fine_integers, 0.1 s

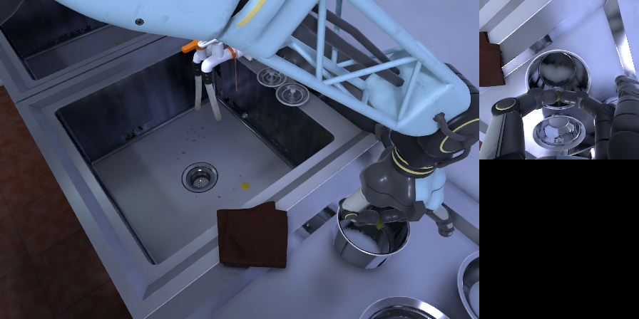R 836 -202 375, 3 -2 -100, 81 -58 4, 2, tips 0 -14 158, 30 108 170, 0 11 159, -30 107 170. Camera 477 -278 945, 35 48 -80, 79 -62 -3
83611,-20172,37534,27636,14214,230,203,0,-1449,15784,3034,10757,16976,0,1084,15896,-3034,10690,16953

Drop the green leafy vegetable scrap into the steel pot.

83624,-20173,37915,27636,14210,228,388,0,-1550,15778,3034,10404,17151,0,1177,15884,-3034,10367,17122
